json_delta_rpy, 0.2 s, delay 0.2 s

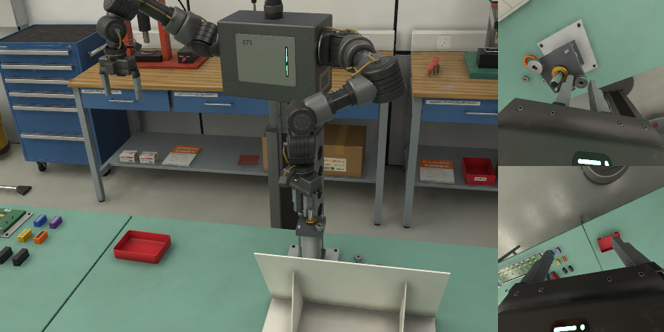R 453 -358 428, 0 0 -100, 0 100 0, 110. L 523 273 171, 0 0 -100, -43 -90 0, 29. Camera 1760 751 1018, -79 -41 -47, -43 90 -6

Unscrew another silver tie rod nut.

{"left": {"rotation": {"roll": 0.0, "pitch": 0.0, "yaw": -23.7}}}
